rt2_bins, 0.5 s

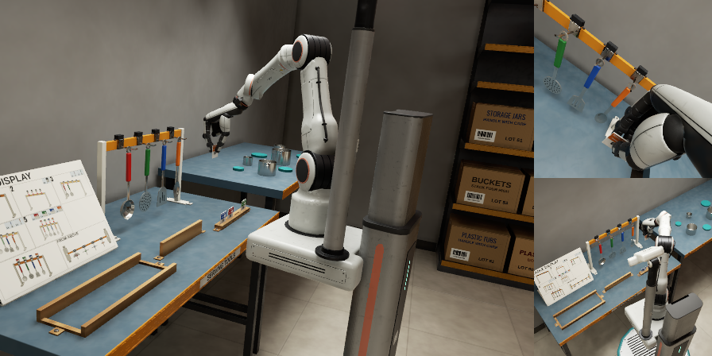R 613 -263 277, 1 1 -100, 99 16 2, 0, tips 21 56 176, 34 74 178, 8 74 178, -15 60 79, -31 60 72. Base. Camera -397 1226 595, 44 -87 -23, -87 -47 10

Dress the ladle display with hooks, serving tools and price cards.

0 183 148 199 127 132 128 255 128 128 128 128 128 128 128 128 128 128 128 128 128 128 128 128 128 128
